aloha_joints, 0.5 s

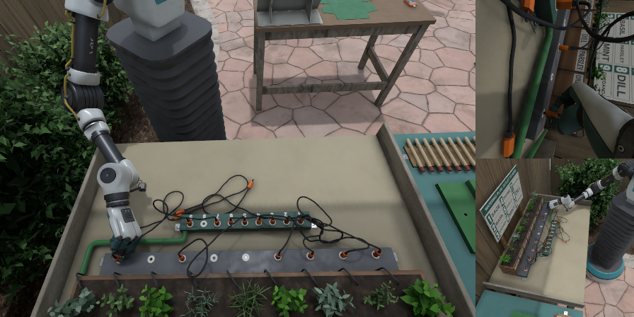R joints -3 38 70 -32 -25 17, 437 -629 54, 13 -82 -56, 99 12 6, 1, tips 12 35 124, 16 58 126, 7 45 63, -10 43 56, -22 42 51. Torso joints 455. Base. Camera 818 -522 758, -39 41 -83, 77 64 -4
[-0.051, 0.661, 1.217, -0.559, -0.444, 0.300, 0.02, 0.012, 0.035, 0.124, 0.016, 0.058, 0.126, 0.007, 0.045, 0.063, -0.010, 0.043, 0.056, -0.022, 0.042, 0.051, 0.455, 0.000, 0.000, 0.000]

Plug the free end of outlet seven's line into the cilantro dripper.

[-0.056, 0.656, 1.182, -0.602, -0.418, 0.348, 0.00, 0.017, 0.062, 0.113, 0.021, 0.031, 0.113, 0.007, 0.045, 0.063, -0.010, 0.042, 0.057, -0.022, 0.042, 0.051, 0.455, 0.000, 0.000, 0.000]
